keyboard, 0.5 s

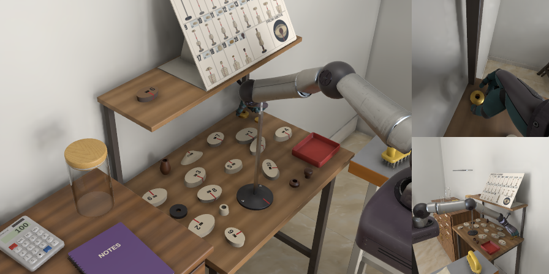R 137 1042 1562, -35 87 34, 70 0 72, 30, tips 15 16 125, 15 78 125, 6 43 74, -10 40 66, -22 39 60. Base. Camera 1070, 0 60 80, 100 0 0

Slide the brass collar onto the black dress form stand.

> d1 f9
